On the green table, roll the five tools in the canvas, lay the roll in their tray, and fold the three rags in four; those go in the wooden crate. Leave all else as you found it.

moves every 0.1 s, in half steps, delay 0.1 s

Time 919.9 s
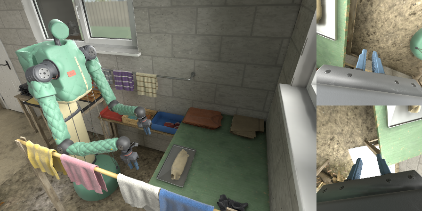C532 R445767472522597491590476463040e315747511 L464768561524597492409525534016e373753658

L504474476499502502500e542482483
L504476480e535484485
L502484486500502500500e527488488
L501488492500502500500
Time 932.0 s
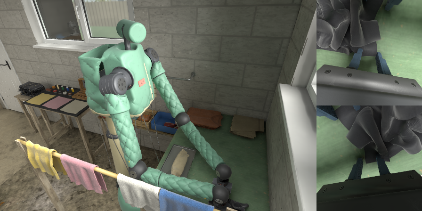C532 R572798408506600504585497447037e452749457 L583798435500599488411505544038e531730557

R497502501500502500496 L500504504501500498496
hold
hold
L500504504500500500496
R499500502500500500496
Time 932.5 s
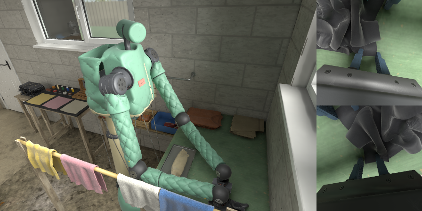C532 R572798408507600504584497446033e452749457 L583798435500599488411505544031e531730557

L500502504500500500496
R498500504500500500496
L500502504499500497496
R497502503502498501496
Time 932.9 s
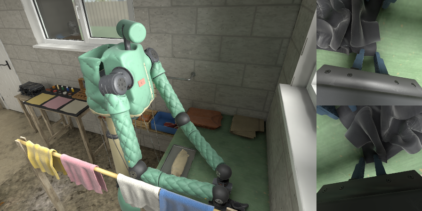C532 R572798408507600504584496446025e452749457 L583798435500599489411505544024e531730557

L498502504500500500496
R497502503499500502496 L498502504500500500500
L501502503500500500496
R498502504500500500496
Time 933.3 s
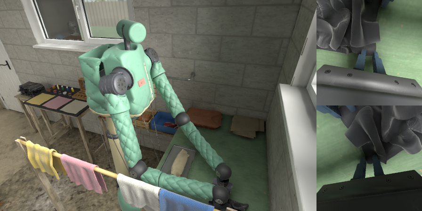C532 R572798408506600503584496446019e452749457 L583798435500599489411505545016e531730557

R498502504502500501500 L500502504500500500496
R498502504502500501496 L498502504
L498502504498500499497
R497502503500500500497
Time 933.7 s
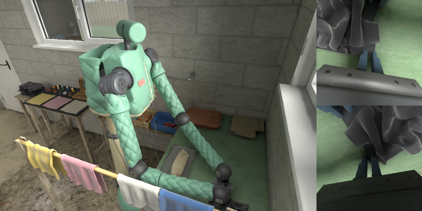C532 R572798408506600504584497446012e452749457 L583798435500599489411505545008e531730557

L498502504500500500497
R498502504500500500497
R498502504 L500502504500500500497
R498502504502500501497
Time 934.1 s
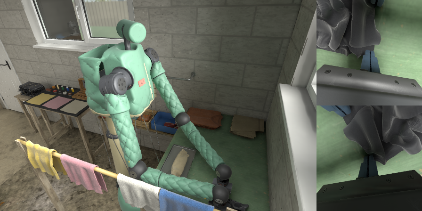C532 R572798408507600504584496446002e452749457 L583798435500599488411505545001e531730557

hold
hold
R498502504500500500506
hold
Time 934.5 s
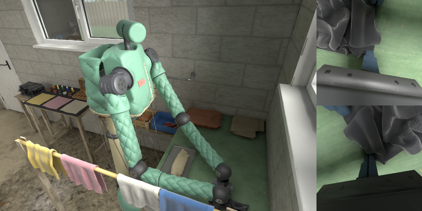C532 R572798408506600504584497446001e452749457 L583798435500599488411505545000e531730557

hold
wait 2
R497498501504500500504 L500494504503500499540
R496494500508498497500 L499486506
R496490498511498496500 L500480504503500499500
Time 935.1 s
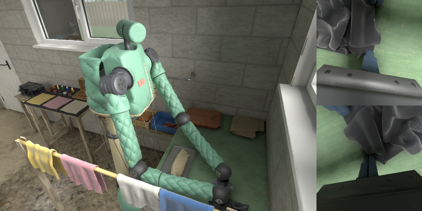C532 R572798408507600506584498446002e452749456 L583798435500599489411505545000e531729557

R496486498510498498500 L498478506503498499500
R496484500510496498500 L498476506505500498500
R496486500508496497500 L498478506508500497500
R498488499506496496500 L498478506511500496500
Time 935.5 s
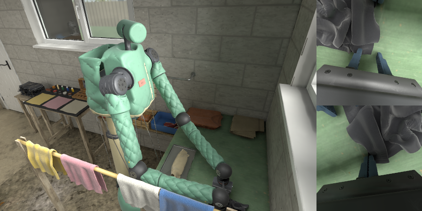C532 R571796407509599513586499448002e452748455 L583794436501600492411505545040e532729557

R500490500505496498500 L496480505511500496500
R499492502 L498486504506500496500
R499494502501498498500
L500496504
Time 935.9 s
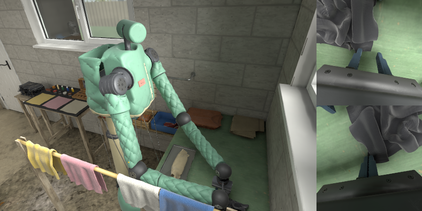C532 R571795407510598516587500450002e452748455 L583791436504600498411505545040e533728555

hold
hold
hold
L499504502
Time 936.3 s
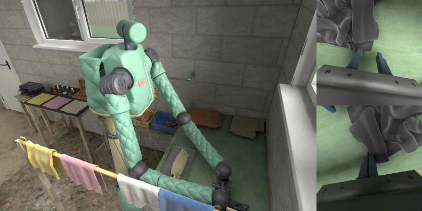C532 R571795407510598516587499451002e452748455 L583791436504600498411505545040e533728555

L500512500501498498500
L500516500
L500514500500498500500
L501514503500498500500
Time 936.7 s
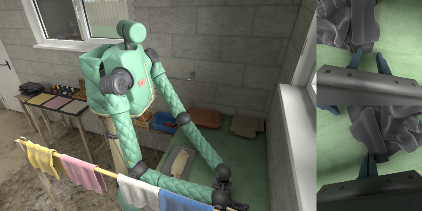C532 R571795407510598516587499451002e452748455 L583794436505600498410505544040e533727554

L500514500500496500500
L500514500
L500514500499498497500
hold
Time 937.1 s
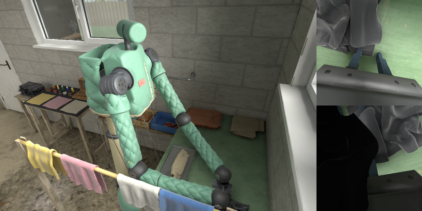C532 R571795407510598516587499451002e452748455 L583798435505600499409505542040e532727553

L498502504
hold
hold
L498502504500500500496
hold
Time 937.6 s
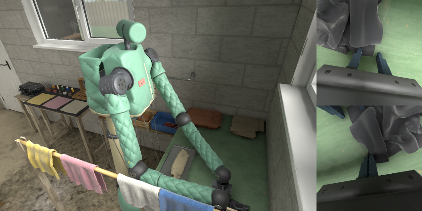C532 R571795407510598516587499451002e452748455 L583798435505600498409505542040e532727553

hold
hold
L499502502500498500496
hold
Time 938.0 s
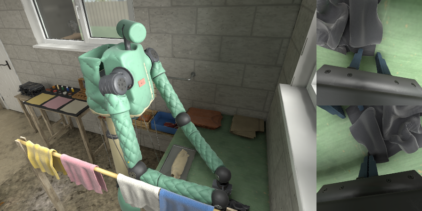C532 R571795407510598516587499451002e452748455 L583798435505600499409505542033e532727553

L501502503499500497496
L501500503499500497500
L501502503498500499496
hold
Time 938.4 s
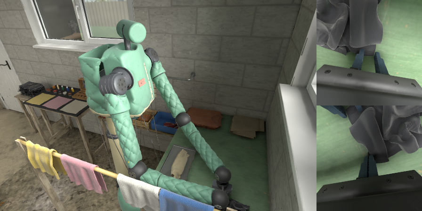C532 R571795407510598516587499451002e452748455 L583798435505600499409505542025e532727553

L500500504501500498496
hold
L500500504500498500496
hold
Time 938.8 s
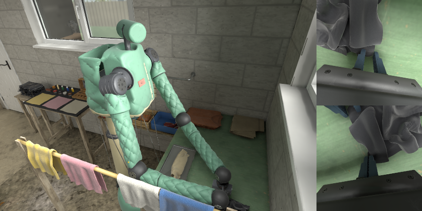C532 R571795407510598516587499451002e452748455 L583798435505600499409505542018e532727552

L498500504498500499496
hold
L498500504500500500496
hold
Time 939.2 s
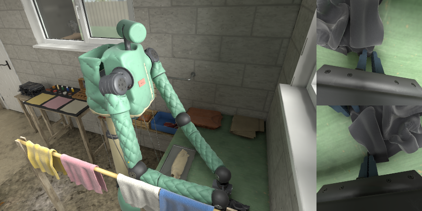C532 R571795407510598516587499451002e452748455 L584798435505600498409506542010e532727553

L498502504500500500497
hold
L498502504500500500497
hold
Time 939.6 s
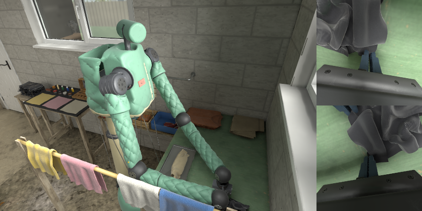C532 R571795407510598516587499451002e452748455 L584798435506600498409506542002e532727553

hold
hold
hold
L498502504500500500506
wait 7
R501488503497500501500 L499490506500500500505
R503478503493498501500 L502478510497500501500
R503472503491496501500 L506466511
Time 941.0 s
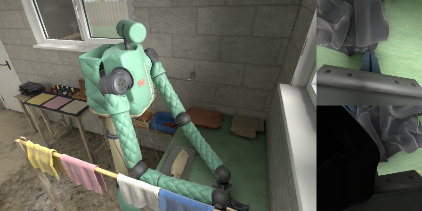C532 R572793407510598514587499451002e452748454 L584797436506600498409506542002e532728554

R502470505489496500500 L505462513497498501500
R504472506491496501500 L504464515496498500500
R503472508491496501500 L505466518
R503472508491498501500 L507466520498498499500
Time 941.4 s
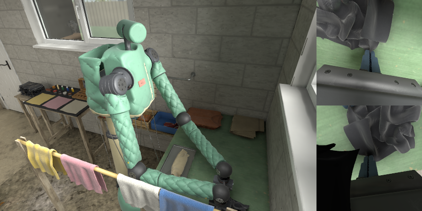C532 R573789407509599509588496453002e451747453 L585791438505600495409507540002e533729557

R503472508491498501500 L505466518498498499500
R504470511492496499500e513498499 L506468522498498499500
R503470512494496498500 L509466525497498497500
R503468514495496496500 L509466530498498495500
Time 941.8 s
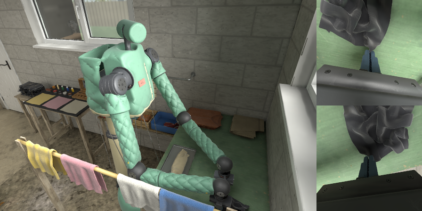C532 R573783409510599503589493456002e451747453 L587784442506600494408508539002e534731562

R503468514495498496500 L510466533500498496500
R504468517495498496500 L509466534500498496500
R503468519497496497500 L511464535500500496500
R504466521495496496500 L511464540501500494500
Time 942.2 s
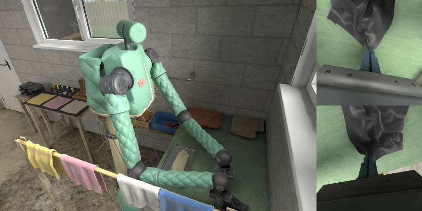C532 R575776412513599500590489458002e450748453 L589777449510599494408512538002e536733570

R504466521 L511464540501498494500
R503466523495498496500 L510466542
R503466523495496496500 L510466542500498496500
R502466525495496496500e513500506 L510466542500498496500
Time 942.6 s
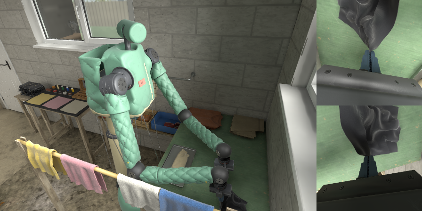C532 R575771416515599497590485460002e450748453 L592771456513599494408515537002e538735576

R503466523495498496500 L509466541500498496500
R504466526495498496500 L509464539498498495500
R503466528496498494500 L509464541499500493500
R503464529496498494500 L509464541497500492500
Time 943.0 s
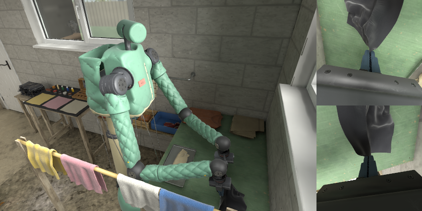C532 R576764421518598494591481462002e450749455 L594764464517598493409519536002e540736583

R502464531496500494500 L506466542497500492500
R501464533496500494500 L505464544496500494500
R501464533496498494500 L505464544498500495500
R500464535496498494500e512504514 L503466543499500493500
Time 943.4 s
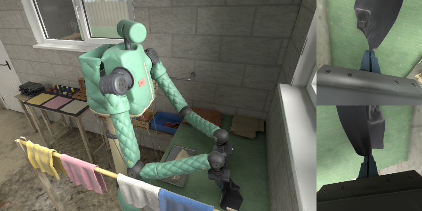C532 R577758427522597492590476463002e449749457 L595757472522597491410524536002e541737591

R500464535497500492500 L503466545499500493500
R499466537497500492500 L503466545496500494500
R499464537496500494500 L502464546496500494500
R499466539496498494500 L502466546499500493500
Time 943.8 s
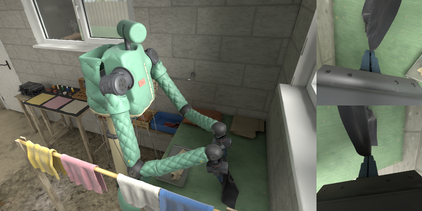C532 R577750434528595489589470464002e449751460 L596750482527596489411530535002e543738602

R499466539496498494500 L503466545499500493500
R498468536498500495500 L502468542498500495500
R499468539498500495500 L501470544498498495500
R498470540498500495500e513502521 L500470546498498495500
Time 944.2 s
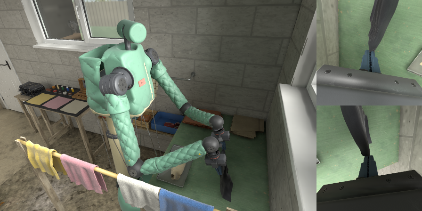C532 R577744442532594487587466465002e449752462 L597744491532594488413534535002e544739610

R496468544498500495500 L497470547498500495500
R496468544498500495500 L497468549498500495500
R498470545498500495500 L497470547498500495500
R497470542498500495500 L498470545499500493500
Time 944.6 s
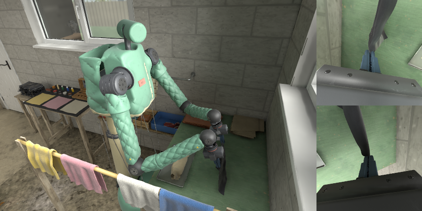C532 R577738450535593486586462466002e450752466 L597738500535593486414538534002e544738618

R495472541498500495500 L497472542498500495500
R492474538498500495500 L495474541498500495500e497502532
R493476536498500495500 L494476539498500495500
R492476534498500495500 L491478535498500495500
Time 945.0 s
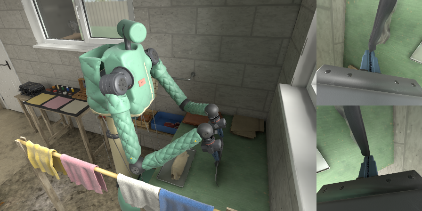C532 R576733458538591485585459466002e450753469 L596733509539591485415542533002e544739626

R490478533498500495500 L491478535498500495500
R489480530498500495500e502504516 L490480533498500495500
R487482529498500495500e501504518 L488482532498500495500
R486484527498500495500 L487484529498500495500
